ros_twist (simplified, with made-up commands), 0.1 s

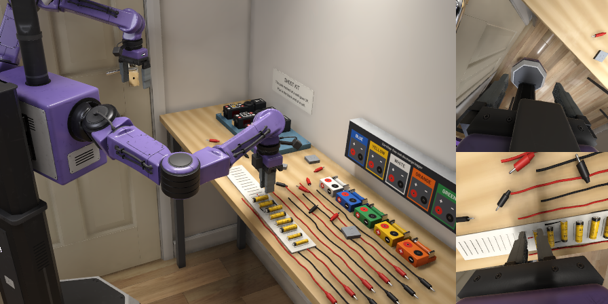R 378 -576 47, 3 -1 -100, -50 -86 -1, 22. L 440 19 227, 0 0 -100, 0 -100 0, 94. Base. Camera -684 -1182 823, 72 51 -48, 58 -81 1

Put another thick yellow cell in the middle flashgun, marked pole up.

right_twist: {linear: {x: 0.000, y: 0.000, z: 0.000}, angular: {x: 0.00, y: 0.00, z: 0.00}}
right_gripper: {position: 0.022}
left_twist: {linear: {x: 0.000, y: 0.000, z: 0.000}, angular: {x: 0.00, y: 0.00, z: 0.00}}
left_gripper: {position: 0.094}
cmd_vel: {linear: {x: 0.000, y: 0.000}, angular: {z: 0.00}}
